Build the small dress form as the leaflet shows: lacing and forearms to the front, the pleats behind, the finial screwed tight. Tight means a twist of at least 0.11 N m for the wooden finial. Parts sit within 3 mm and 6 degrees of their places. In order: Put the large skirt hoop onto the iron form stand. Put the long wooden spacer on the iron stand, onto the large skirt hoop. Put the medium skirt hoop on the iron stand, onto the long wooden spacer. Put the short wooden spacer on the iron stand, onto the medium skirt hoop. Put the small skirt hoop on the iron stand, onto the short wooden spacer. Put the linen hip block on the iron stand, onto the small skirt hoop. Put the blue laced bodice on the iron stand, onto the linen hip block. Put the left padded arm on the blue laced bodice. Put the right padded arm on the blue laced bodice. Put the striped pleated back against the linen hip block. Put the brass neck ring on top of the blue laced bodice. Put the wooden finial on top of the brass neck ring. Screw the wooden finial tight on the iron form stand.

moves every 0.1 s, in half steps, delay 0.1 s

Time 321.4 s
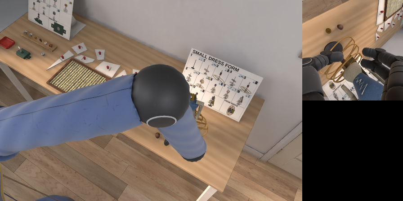C558 R524774381481579558454441566040t500468658i515531660m485530660e500601314

R486558498483476474500
R488558500483476474500
R490560501483474474500
R490560503481474473500
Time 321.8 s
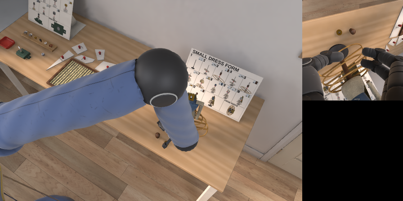C558 R522787381487588545433459561040t500468658i515530660m485531660e501604327

R490558503481474475500
R491554505481474477500
R493552505481472477500
R493550507480470479500
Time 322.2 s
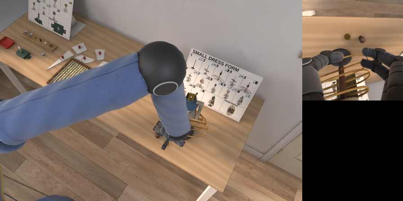C558 R521800382495595531416479550040t500468658i515530660m485531660e501610338

R495546507480470483500
R497540508480470485500
R499536508479468487500
R497530506481468491500
